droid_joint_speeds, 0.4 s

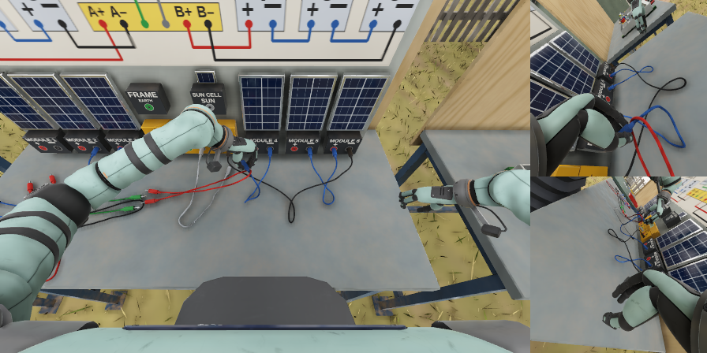R joints -7 71 -8 103 116 -63 -51, 348 -409 90, 13 -6 -99, 42 91 0, 27, tips 12 19 104, 18 59 105, 3 59 105. L joints 46 37 -47 101 82 -75 17, 455 50 143, 0 -1 -100, -47 88 -1, 8, tips 13 -25 104, 18 -46 105, 4 -46 106. Torso joints 391. Base. Head 0 54. Camera 72 -2 632, 57 0 -82, 0 -100 0

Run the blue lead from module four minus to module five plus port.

[0.00, 0.00, 0.00, 0.00, 0.00, 0.00, 0.00, 0.67, 0.000, 0.000, 0.000, 0.000, 0.000, 0.000, 0.000, 0.000, 0.000, 0.09, -0.13, -0.13, -0.10, 0.52, -0.10, -0.90, 1.00, 0.000, 0.000, 0.000, 0.000, 0.000, 0.000, 0.000, 0.000, 0.000, 0.000, 0.000, 0.000, 0.000, 0.00, 0.00]
